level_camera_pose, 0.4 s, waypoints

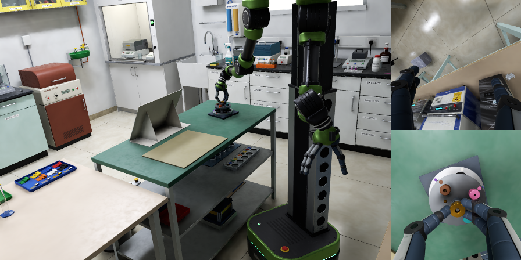R 132 740 2388, 0 100 0, 88 0 48, 17, tips 0 -16 145, 12 17 146, -12 18 147. L 384 581 984, -12 93 -35, 97 19 16, 126, tips 0 75 145, 12 -74 147, -12 -74 147. Base. Camera 848, -4 37 93, 100 9 0
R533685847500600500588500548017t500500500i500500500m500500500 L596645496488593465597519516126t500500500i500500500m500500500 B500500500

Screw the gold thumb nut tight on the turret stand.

R533685847500600500598500519002t500520491i500485494m500482493
